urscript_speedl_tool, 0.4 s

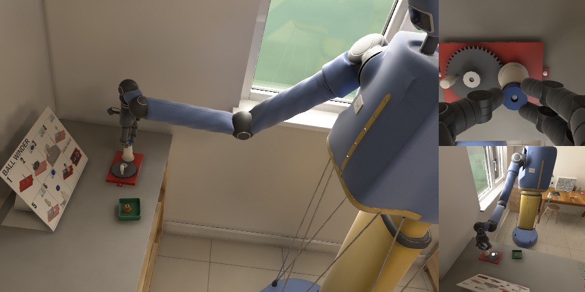R -244 1108 1397, -1 100 0, 12 0 99, 16, tips 0 -20 176, 15 19 178, -15 19 178. Base. Camera 1237, 9 61 79, 99 -14 0

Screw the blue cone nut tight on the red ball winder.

speedl(in_tool([0.005, 0.002, 0.001, 0.01, -0.01, 1.92]), a=5)
rq_move(252)
set_thumb([0.000, 0.000, 0.000])
set_index([0.000, 0.000, 0.000])
set_middle([0.000, -0.004, 0.000])
set_base([0.000, 0.000, 0.000])
